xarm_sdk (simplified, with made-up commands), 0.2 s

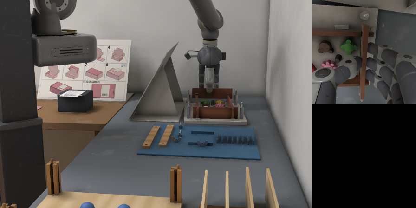R 745 82 88, 6 8 -99, 61 78 10, 3, tips 0 -14 176, 30 12 178, 0 12 178, -30 12 178. Base. Camera -451 -1319 453, 54 81 -23, 83 -55 -1
arm.set_servo_cartesian([744.9, 81.7, 88.3, 174.2, 0.1, 141.8])
arm.set_gripper_position(15)
arm.move_thumb(0.0, -13.9, 175.8)
arm.move_index(30.3, 11.7, 178.3)
arm.move_middle(0.0, 12.1, 177.6)
arm.move_ring(-30.3, 12.0, 178.4)
base.move(0.0, 0.0, 0.0)

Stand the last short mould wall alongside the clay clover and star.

arm.set_servo_cartesian([746.0, 81.5, 87.1, 174.6, 0.4, 141.8])
arm.set_gripper_position(0)
arm.move_thumb(0.0, 1.4, 169.4)
arm.move_index(30.3, 1.7, 174.2)
arm.move_middle(0.0, 4.5, 174.6)
arm.move_ring(-30.3, 2.9, 174.6)
base.move(-0.1, 0.0, 0.0)
